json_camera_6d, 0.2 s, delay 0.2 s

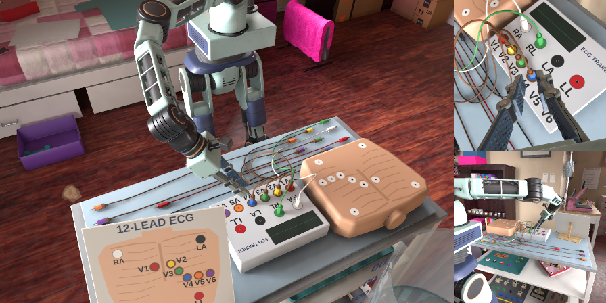R 36 93 956, 61 56 57, 1 71 -71, 21. Base. Camera 860, 0 -72 -69
{"arm": {"position": [0.036, 0.093, 0.956], "rotation": [0.796, -0.434, -0.423, 0.011, 0.708, -0.706], "gripper": 0.021}, "base": [0.000, 0.000, 0.000]}

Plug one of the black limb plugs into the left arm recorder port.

{"arm": {"position": [-0.004, 0.068, 0.925], "rotation": [0.910, -0.341, -0.233, 0.051, 0.653, -0.756], "gripper": 0.021}, "base": [0.000, 0.000, 0.000]}
